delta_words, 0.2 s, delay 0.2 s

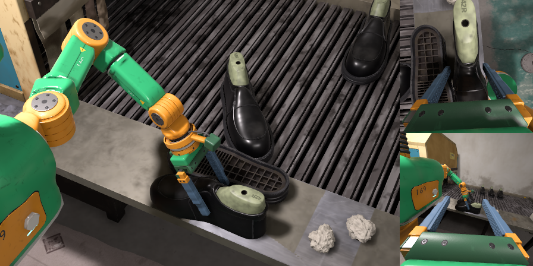R -198 689 357, 26 7 96, 97 -4 -26, 80. L -14 998 776, 38 90 -22, -48 -2 -88, 80. Camera 1050, -3 72 69, 100 4 0

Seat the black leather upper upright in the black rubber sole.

R right 0 tipaway 0 L down 14 tipaway 0
